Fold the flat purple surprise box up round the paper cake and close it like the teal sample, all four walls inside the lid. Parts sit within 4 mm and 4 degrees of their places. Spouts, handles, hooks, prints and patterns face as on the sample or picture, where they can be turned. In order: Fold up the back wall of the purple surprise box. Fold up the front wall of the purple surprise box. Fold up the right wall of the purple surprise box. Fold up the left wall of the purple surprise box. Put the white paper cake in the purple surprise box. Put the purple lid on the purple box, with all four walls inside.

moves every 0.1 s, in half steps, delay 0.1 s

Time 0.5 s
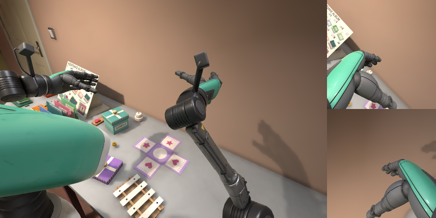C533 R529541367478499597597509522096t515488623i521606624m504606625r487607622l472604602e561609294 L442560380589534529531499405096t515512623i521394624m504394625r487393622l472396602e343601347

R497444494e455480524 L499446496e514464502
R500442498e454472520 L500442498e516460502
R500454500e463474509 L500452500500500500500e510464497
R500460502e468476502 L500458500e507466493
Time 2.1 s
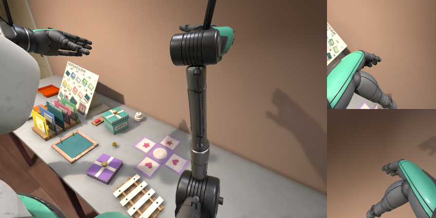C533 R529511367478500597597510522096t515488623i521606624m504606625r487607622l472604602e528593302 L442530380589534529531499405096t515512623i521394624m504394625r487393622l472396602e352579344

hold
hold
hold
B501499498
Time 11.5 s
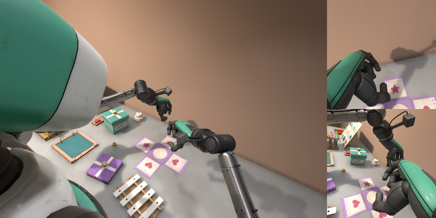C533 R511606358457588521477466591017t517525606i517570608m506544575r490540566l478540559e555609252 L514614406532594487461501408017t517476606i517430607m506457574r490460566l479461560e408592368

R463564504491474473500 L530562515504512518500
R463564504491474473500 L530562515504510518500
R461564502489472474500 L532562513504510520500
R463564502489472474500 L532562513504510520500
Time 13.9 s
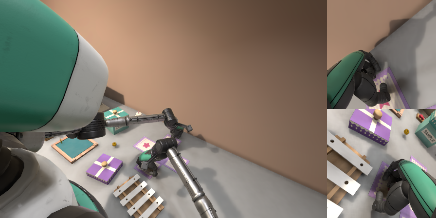C533 R492656359512599490421515559017t517525606i517569607m506544575r490540566l478540559e544610277 L528657412494599490445488417017t517476606i517430607m506457574r490460566l479461560e441592360

R502508499499500498500
Li500500501
R504506499
Ri499502503 L500502500
L500506500
Ri499503503
Ri499503503
hold
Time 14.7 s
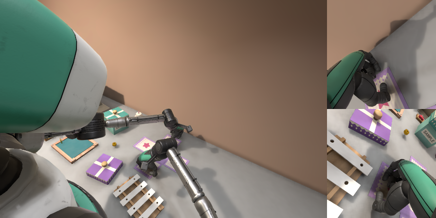C533 R492656359512599491421515559017t517525606i517568607m506544575r490540566l478540559e544611277 L528657412495599491445489417017t517476606i517431607m506457574r490460566l479461560e442593359

Ri499503503
hold
R504512499i499504503 L497504499
R504516499 L493504498i499500501
R504518499 L491504497
Ri499505503 L490504495
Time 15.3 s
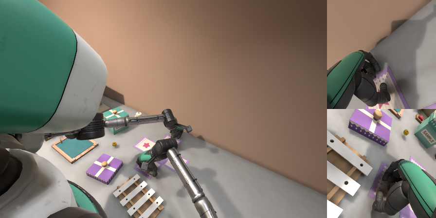C533 R492656359512599492420514559016t517525606i517568607m506544575r490540566l478540559e544611276 L527657412494599491445489417017t517476606i517430608m506457574r490460566l479461560e441593360

L492500494
L494492496
Ri498507504 L494478496497498503500
Ri498507505 L494464496492498507500i500506499
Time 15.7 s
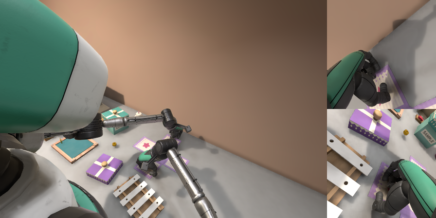C533 R492657360511599492420514559016t517525606i518567606m506544575r490540566l478540559e544611276 L526656411494599490445489417019t517476606i516426610m506457574r490460566l479461560e438594360

Ri498508505 L491452492487500511500i501507498
L489446485481500513500i501508497
Ri498508505 L481440475476500516500i501509497
Ri498509505 L475442462473500519500i501510497
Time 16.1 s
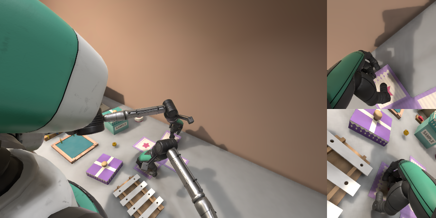C533 R492656360511599492420514559016t517525606i518568606m506544575r490540566l478540559e544611276 L525645408488597481446477419019t517476606i516426609m506457574r490460566l479461560e439589362

Ri497509506 L478462465480500515500i501510498e501478510
Ri497510506 L487488479488500508500i501508499
hold
R504516499497500497500 Li500501500
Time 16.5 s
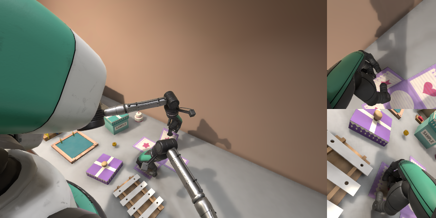C533 R492656359511599492420514559016t517525606i517568607m506544575r490540566l478540559e544611276 L521638402480593470449464422014t517476606i518436606m506457574r490460566l479461560e440585364

Li499499501
Ri497510505 Li499498501
Ri497511505 Li499497501
Li499497501
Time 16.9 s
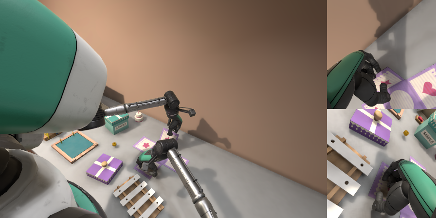C533 R492656359511599492420514558016t517525606i517568607m506544575r490540566l478540559e544611276 L521638402480593470449464422015t517476606i518434607m506457574r490460566l479461560e440585364

L502502506i499497501
hold
Li500499500
Ri497511505
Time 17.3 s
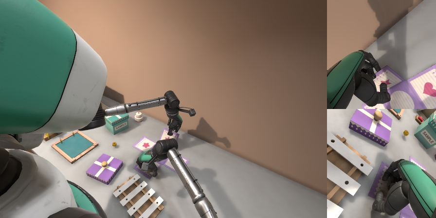C533 R492656359511599492420514558017t517525606i517569607m506544575r490540566l478540559e544611276 L521638403480593470449464422017t517476606i517431608m506457574r490460566l479461560e441585364

Ri497512505
L498500501498500501500
L484484482490500508500
L465468459479498513500
L455472441474498517500
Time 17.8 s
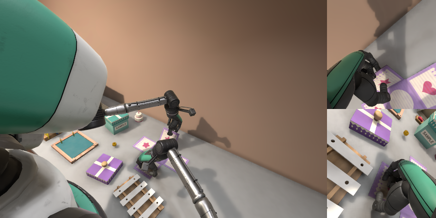C533 R492656359511599492420514558017t517525606i517569607m506544575r490540566l478540559e544611276 L520637401478592467449461423017t517476606i517431608m506457574r490460566l479461560e440585364

L452490436476500516500
L457512440483500512500
R504514501 L464534449491500505500
Ri497512505 L475554464
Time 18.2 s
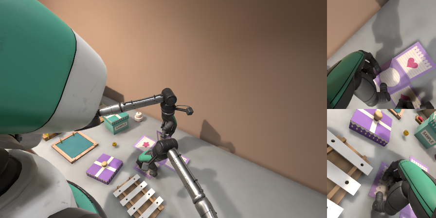C533 R492656359511599492420514558017t517525606i517569607m506544575r490540566l478540559e544611276 L511633388470584454454445430017t517476606i517431608m506457574r490460566l479461560e434588365

L485568480
R503514501i497512505 L496568493
L500562500
L501542502
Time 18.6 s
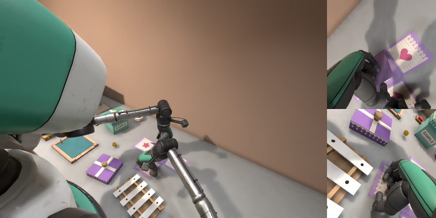C533 R492656359511599492420514558017t517525606i517570608m506544575r490540566l478540559e544611276 L507645383469583453455444430017t517476606i517431608m506457574r490460566l479461560e429595364

L499526503i499499501
L501510502
L501504502
Ri497510504
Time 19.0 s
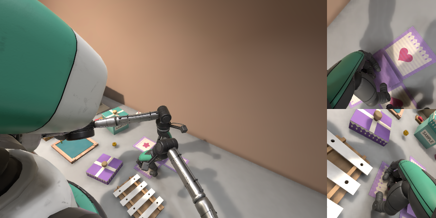C533 R492656359511599492420514558017t517525606i517570608m506544575r490540566l478540559e544611276 L507651383470583453455444430017t517476607i517431608m506457574r490460566l479461560e429597362

hold
Li500499500
Li500499499
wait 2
Ri498509504 L499494503500500500500
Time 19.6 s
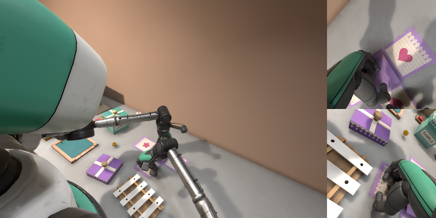C533 R492656359511599492420514559017t517525606i517570608m506544575r490540566l478540559e544611276 L507651383470583453455444430017t517476607i517430607m506457574r490460566l479461560e429597362

L499482503502500499500e494490508
L501462502503500497500e490484514
L501444502505500496500i500500501
L502430506507500496500
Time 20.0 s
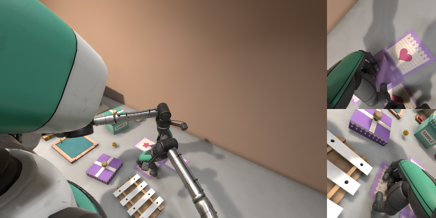C533 R492656359511599492420514558017t517525606i517570608m506544575r490540566l478540559e544611276 L507646383471584455454446429017t517476606i517430607m506457574r490460566l479461560e428595364

L506424511508500493500i500501500
R502512499 L509430516512500492500i500501500
R502510499i498508503 L513440521516500491500
R502508499 L511458520514500491500
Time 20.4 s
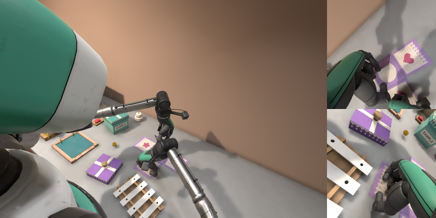C533 R492656359511599492420514559017t517525606i517570608m506544575r490540566l478540559e544611276 L508631385475589462451455425017t517476606i517430608m506457574r490460566l479461560e426591367

R502506499 L507472515508500493500
L502488508503500497500
L501496504502500499500
Ri498506502
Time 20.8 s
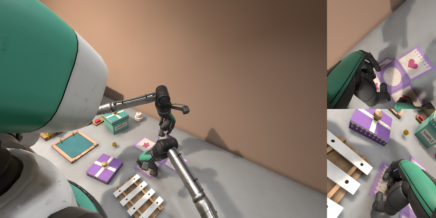C533 R492656359512599491420515559018t517525606i517571608m506544575r490540566l478540559e544611276 L510626387479592467450461423017t517476606i517431608m506457574r490460566l479461560e426589368

hold
Ri499505502
hold
Ri499504502 L500502500
hold
Ri499503502
hold
Ri499503502
Ri499502502
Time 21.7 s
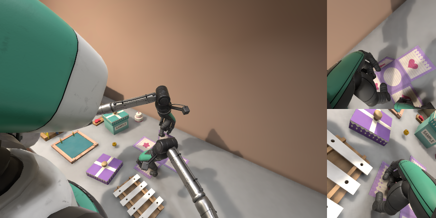C533 R492656359512599491420515559018t517524606i517571608m506544575r490540566l478540559e544610276 L510626387479592467450461423017t517476606i517431608m506457574r490460566l479461560e426589368

R502490499
R502456499
R501440502i499500500 L500500500
R498460501i501497498
hold
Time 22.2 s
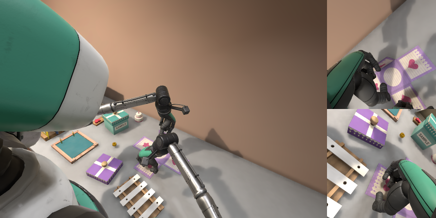C533 R492649359512599491420515559019t517524606i516573610m506544575r490540566l478540559e545609278 L510626387479592467450461423017t517476606i517431608m506457574r490460566l479461560e426589368

R500498500
Ri500499499
hold
Ri503495502
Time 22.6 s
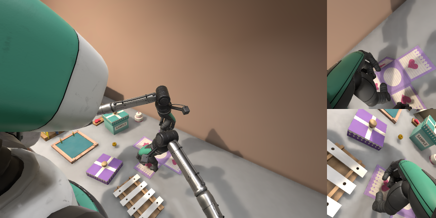C533 R492648359513599491421516559017t517524606i517570608m506544575r490540566l478540559e545608278 L510626387479592467450461423017t517476606i517431608m506457574r490460566l479461560e426589368

Ri504492503
Ri504497504
Ri501499503
Ri500505504
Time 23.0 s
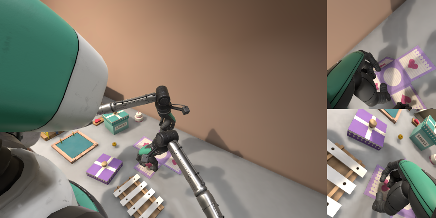C533 R492648359513599490421516559015t517524606i521564611m506544575r490540566l478540559e545608278 L510626387479592467450461423017t517476606i517431608m506457574r490460566l479461560e426589368

Ri500505504
Ri500505504
Ri500505503
Ri500505503
